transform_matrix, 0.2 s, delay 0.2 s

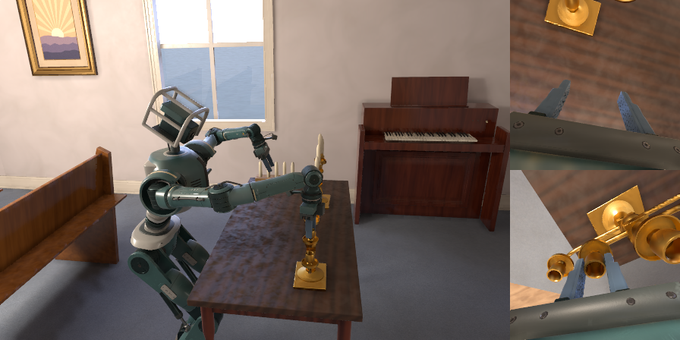R 614 -290 245, 0 0 -100, 24 97 0, 29. L 378 389 236, 41 -1 -91, 0 -100 1, 73. Base. Camera 661 -1538 930, -18 92 -34, 98 18 -3
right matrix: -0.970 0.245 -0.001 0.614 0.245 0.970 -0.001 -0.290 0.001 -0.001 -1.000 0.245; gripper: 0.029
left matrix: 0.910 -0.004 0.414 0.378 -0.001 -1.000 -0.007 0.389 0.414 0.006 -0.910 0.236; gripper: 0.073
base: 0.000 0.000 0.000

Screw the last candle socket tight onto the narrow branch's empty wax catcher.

right matrix: -0.770 0.638 -0.001 0.613 0.638 0.770 0.000 -0.291 0.001 0.000 -1.000 0.245; gripper: 0.000
